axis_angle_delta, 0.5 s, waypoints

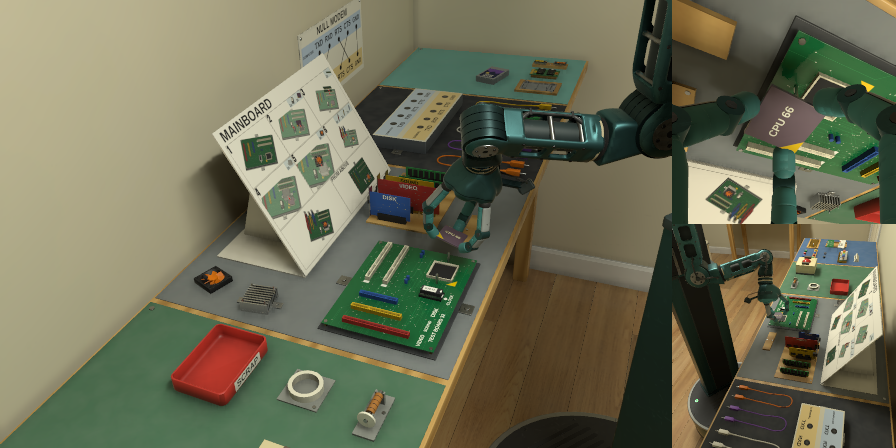R 247 225 66, 16 22 -96, -55 83 10, 45, tips 0 -28 151, 28 16 152, -28 16 152. Base. Camera -546 805 723, 77 -35 -54, -45 -89 -7

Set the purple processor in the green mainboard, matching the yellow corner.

position: -1.5 2.1 -0.6; rotation: -0.29 0.04 0.96 57.0; gripper: 3.0; thumb: 0.0 0.6 -0.2; index: -1.5 -0.6 -0.5; middle: 1.5 -0.6 -0.5
base: 0.0 0.0 0.0
